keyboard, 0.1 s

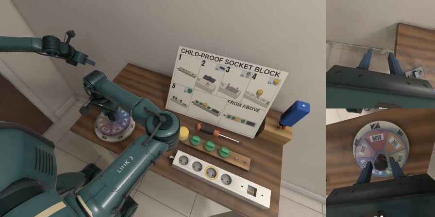R -229 616 398, 0 100 0, -92 0 39, 46. L -385 567 695, 28 81 52, 88 0 -48, 42. Base. Camera 692, -1 82 57, 100 1 0

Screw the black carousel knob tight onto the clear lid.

R> q11
